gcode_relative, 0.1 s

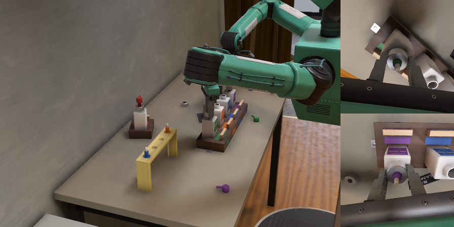R 463 -113 138, 0 0 -100, -26 97 0, 35. L 442 185 141, 0 0 -100, 56 -83 0, 35. Base. Camera -105 1645 867, 40 -81 -43, -90 -43 -3

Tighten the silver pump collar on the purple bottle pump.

T1 G91 G1 X0.4 Y0.2 Z-0.1 A0.0 B0.0 C-12.0 S25.0
T2 G91 G1 X0.0 Y0.0 Z0.0 A-0.1 B0.1 C-11.8 S0.4
